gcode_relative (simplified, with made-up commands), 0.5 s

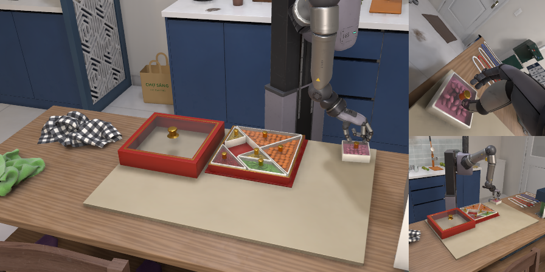R 363 -219 72, 13 9 -99, 82 54 16, 31, tips 12 17 104, 20 60 105, 5 61 105, -8 34 55. Base. Camera 1122 -1307 852, -71 48 -51, 59 81 -6

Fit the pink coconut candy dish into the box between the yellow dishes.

G91 G1 X0.4 Y-0.4 Z-10.6 A-1.4 B2.2 C-0.2 S16.1
M100 (thumb) 0.2 5.4 0.1
M100 (index) 0.1 -7.7 0.1
M100 (middle) 0.0 -6.0 0.0
